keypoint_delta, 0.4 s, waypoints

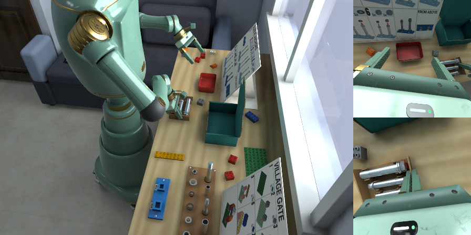R 18 954 950, 41 91 -7, -16 0 -99, 3. L 108 804 1248, 64 70 -33, -46 0 -89, 110. Base. Camera 980, 0 71 70, 100 0 0

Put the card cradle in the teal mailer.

R503481497499501497500501505 L500500500 B500500500
